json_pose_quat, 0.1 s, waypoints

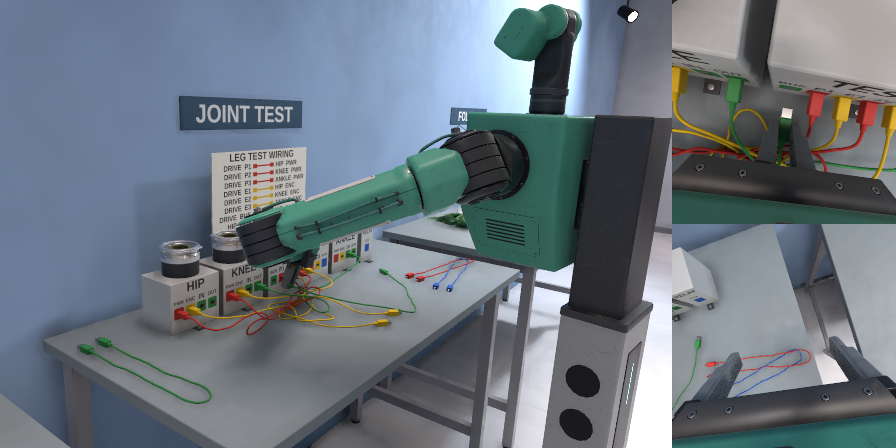R 554 -499 293, 38 0 -93, 0 -100 0, 110. L 615 215 56, 35 6 -94, 14 -99 -1, 14. Camera -418 1121 537, 67 -71 -22, -72 -70 4
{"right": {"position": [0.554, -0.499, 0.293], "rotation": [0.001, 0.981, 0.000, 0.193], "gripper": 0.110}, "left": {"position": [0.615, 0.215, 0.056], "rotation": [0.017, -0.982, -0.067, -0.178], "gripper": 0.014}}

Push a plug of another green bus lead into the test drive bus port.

{"right": {"position": [0.554, -0.500, 0.293], "rotation": [-0.003, 0.982, 0.001, 0.190]}, "left": {"position": [0.627, 0.217, 0.058], "rotation": [0.016, -0.982, -0.065, -0.178], "gripper": 0.000}}
